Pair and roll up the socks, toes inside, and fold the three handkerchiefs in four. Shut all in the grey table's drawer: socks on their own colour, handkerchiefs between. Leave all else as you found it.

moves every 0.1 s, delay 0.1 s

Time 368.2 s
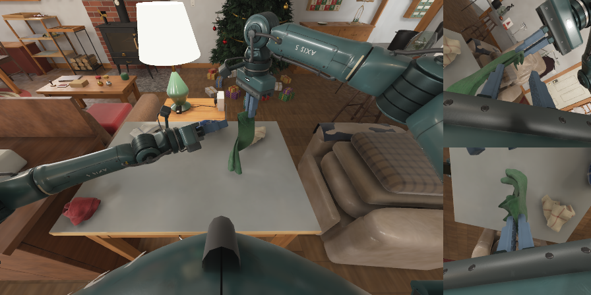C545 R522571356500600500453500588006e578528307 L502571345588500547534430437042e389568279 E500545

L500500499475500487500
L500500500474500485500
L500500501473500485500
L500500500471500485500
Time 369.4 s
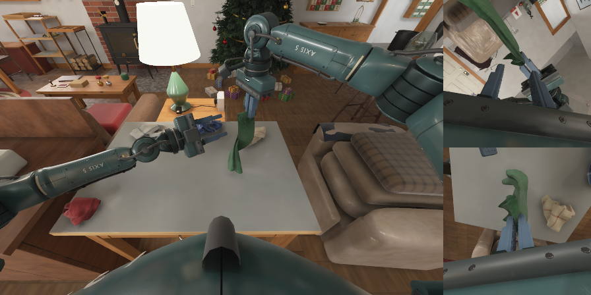C545 R522571356500600500453500588006e578528307 L502571345588500547468426559042e390570278 E500545

L500500500466499482500
L500500500465500481500
L500500500465500481500
L500500500465500481500
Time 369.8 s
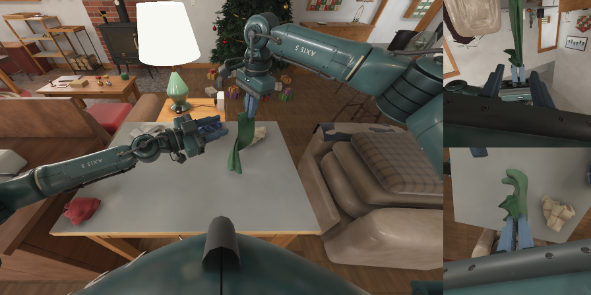C545 R522571356500600500453500588006e578528307 L502572345588500547453483587042e390569279 E500545

L500500500465500481500
L500500500465500481500
L500500500465499481500
L500500500466499481500
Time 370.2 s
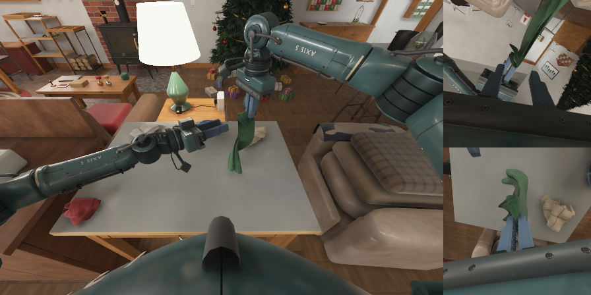C545 R522571356500600500453500588006e578528307 L502572345588500547456536582042e390569279 E500545

L500500499466500481500
L501500499466500482500
L500500500467500482500
L500500500467500482500
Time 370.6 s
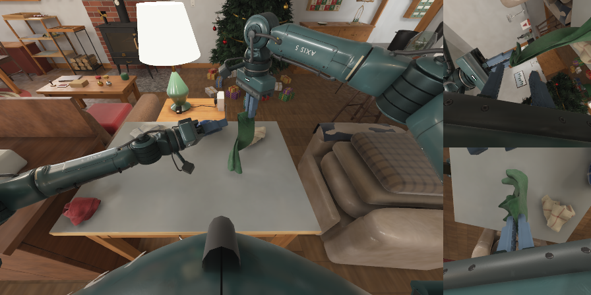C545 R522571356500600500453500588006e578528307 L502572345588501547472582550042e390569279 E500545

L500500500468500482500
L500499500469500483500
L500500500469500483500
L500500500470500484500
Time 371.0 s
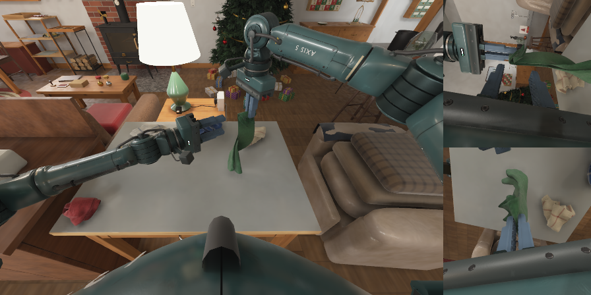C545 R522571356500600500453500588006e578528307 L502571345588500547497600505042e390569279 E500545

L500500500471500484500
L500500500472499485500
L500500500473499485500
L501500500474500486500
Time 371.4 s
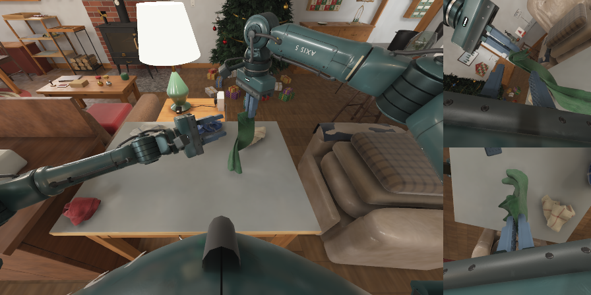C545 R522571356500600500453500588006e578528307 L502572345588500548521590461042e390569279 E500545

L500500500475500487500
L500499500477500487500
L500500500478500488500
L500500500479500489500
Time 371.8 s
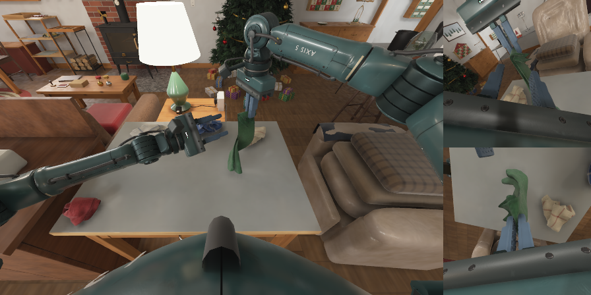C545 R522571356500600500453500588006e578528307 L502571345588500547536564432042e390570279 E500545

L500500501480500489500
L500500500482500490500
L500500500484500491500
L500500500485500492500
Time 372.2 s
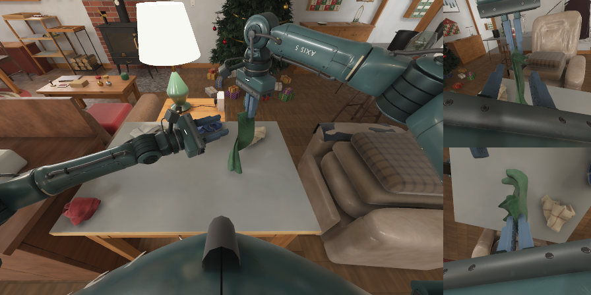C545 R522571356500600500453500588006e578528307 L502571345588500547545532416042e390569279 E500545

L500500500486500493500
L500500500488500494500
L500500500490500494500
L500500500491499495500
